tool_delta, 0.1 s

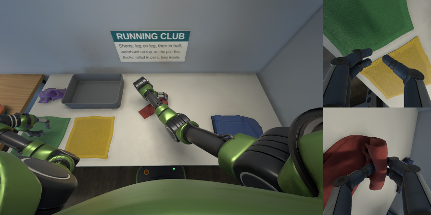R 22 769 492, 81 58 10, 58 -81 8, 5, tips 0 -10 141, 12 13 146, -12 12 145. L -670 691 235, 0 100 0, 61 0 79, 20, tips 0 19 145, 12 -18 147, -12 -18 147. Base. Camera 1619, 0 88 48, 100 0 0

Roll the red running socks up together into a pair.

R502488497484504498495t500523487i500478489m500479489 L500500500500500500501t500500500i500501500m500500500 B500500500
